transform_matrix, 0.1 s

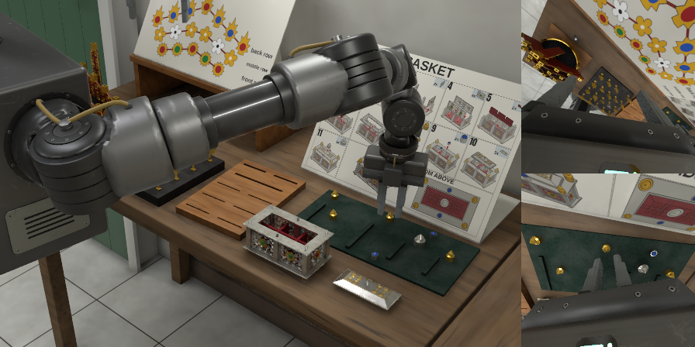R 651 -289 45, 0 0 -100, 55 -83 0, 22. L 536 318 287, 0 0 -100, 64 -77 0, 110. Base. Camera -223 -975 788, 54 66 -52, 78 -63 1
right matrix: 0.832 0.555 0.000 0.651 0.555 -0.832 0.002 -0.289 0.001 -0.001 -1.000 0.045; gripper: 0.022
left matrix: 0.768 0.640 0.001 0.536 0.640 -0.768 -0.003 0.318 -0.001 0.004 -1.000 0.287; gripper: 0.110
base: 0.000 0.000 0.000

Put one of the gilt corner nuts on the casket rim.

right matrix: 0.822 0.569 0.000 0.650 0.569 -0.822 0.002 -0.288 0.001 -0.001 -1.000 0.047
left matrix: 0.768 0.640 0.002 0.535 0.640 -0.768 -0.003 0.318 -0.001 0.004 -1.000 0.287
